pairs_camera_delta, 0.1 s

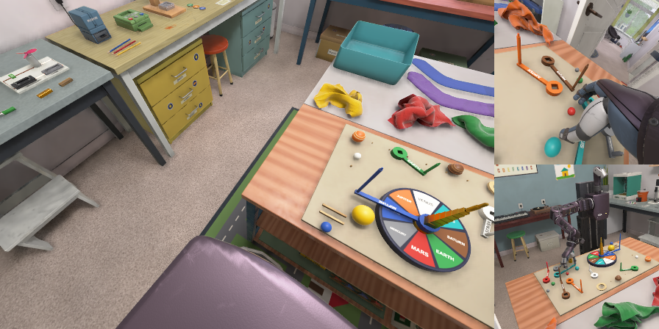R 679 238 380, 9 32 94, 92 32 -20, 56, tips 13 5 104, 20 74 105, 5 74 105, -8 34 55, -18 33 50. Base. Camera 519, 0 -53 -85

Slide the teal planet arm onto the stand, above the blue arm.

position x=+14 y=+16 z=-7 rotation rx=+1.0 ry=+5.7 rz=+8.2 grip=-1 thumb thumb_x=+0 thumb_y=+0 thumb_z=+0 index index_x=+0 index_y=+0 index_z=+0 middle middle_x=+0 middle_y=+0 middle_z=+0 ring ring_x=+0 ring_y=+0 ring_z=+0 little little_x=-1 little_y=+0 little_z=-1 | base forward=+0 left=+0 turn_left=+0.0
